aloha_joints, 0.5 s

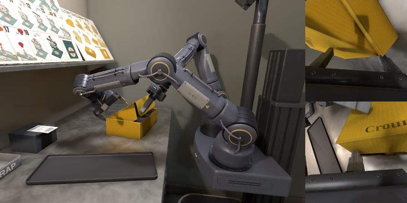R joints -27 25 25 111 -61 41 103, 427 66 132, 54 26 -80, -15 -91 -39, 0. L joints -11 56 -13 50 36 95 124, 566 33 105, -33 -69 -65, 72 26 -65, 110. Torso joints 354. Base. Camera 290 839 365, 12 -96 -24, -99 -13 3
[-0.187, 0.985, -0.227, 0.873, 0.636, 1.660, 2.165, 1.00, -0.463, 0.430, 0.430, 1.941, -1.063, 0.708, 1.796, 0.00, 0.354, 0.000, 0.000, 0.000]

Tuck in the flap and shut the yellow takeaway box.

[-0.187, 0.984, -0.228, 0.876, 0.636, 1.666, 2.172, 1.00, -0.460, 0.438, 0.410, 1.934, -1.101, 0.692, 1.802, 0.00, 0.354, 0.000, 0.000, 0.000]
